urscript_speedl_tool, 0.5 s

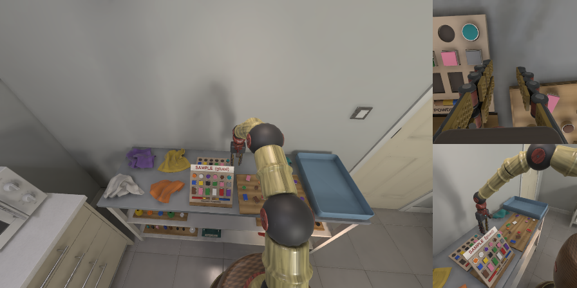R 135 869 715, 0 100 1, 100 0 -7, 34. Base. Camera 1742, 0 69 72, 100 0 0

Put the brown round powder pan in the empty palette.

speedl(in_tool([-0.181, 0.158, -0.004, 0.00, 0.00, 0.00]), a=5)
rq_move(189)
set_base([0.000, 0.000, 0.000])
